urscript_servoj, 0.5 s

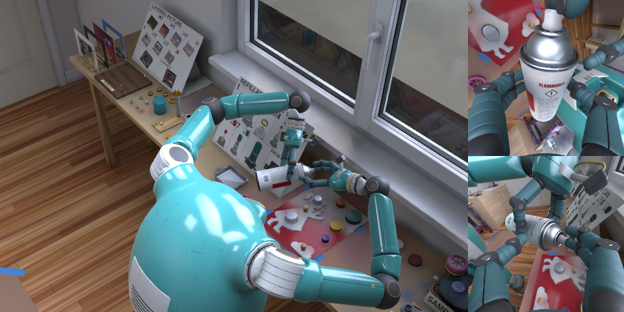R joints 61 39 -32 100 116 -64 46, 430 45 296, -21 93 -30, 98 18 -11, 60, tips 0 -39 145, 12 38 146, -12 38 146. L joints 80 53 -47 95 121 -102 117, 388 105 270, -48 -35 -80, -46 -67 58, 59, tips 0 38 145, 12 -37 147, -12 -38 147. Torso joints 466. Base. Camera -557 -831 1562, 45 58 -68, 78 -62 -1
servoj([1.0559, 0.6839, -0.5551, 1.7367, 2.0254, -1.1124, 0.7971]) # right
rq_move(134) # right
set_thumb([0.000, -0.039, 0.145]) # right
set_index([0.012, 0.038, 0.146]) # right
set_middle([-0.012, 0.038, 0.146]) # right
servoj([1.3985, 0.9206, -0.8173, 1.6585, 2.1102, -1.7782, 2.0485]) # left
rq_move(136) # left
set_thumb([0.000, 0.038, 0.145]) # left
set_index([0.012, -0.037, 0.147]) # left
set_middle([-0.012, -0.038, 0.147]) # left
set_torso([0.466])
set_base([0.000, 0.000, 0.0000])

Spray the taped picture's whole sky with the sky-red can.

servoj([0.9949, 0.5982, -0.5720, 1.7849, 1.9885, -1.0362, 0.7214]) # right
rq_move(164) # right
set_thumb([0.000, -0.040, 0.145]) # right
set_middle([-0.012, 0.011, 0.141]) # right
servoj([1.3976, 1.0041, -0.8157, 1.7661, 2.0782, -1.7913, 2.0928]) # left
rq_move(166) # left
set_thumb([0.000, 0.004, 0.134]) # left
set_index([0.012, -0.009, 0.139]) # left
set_middle([-0.012, -0.008, 0.140]) # left
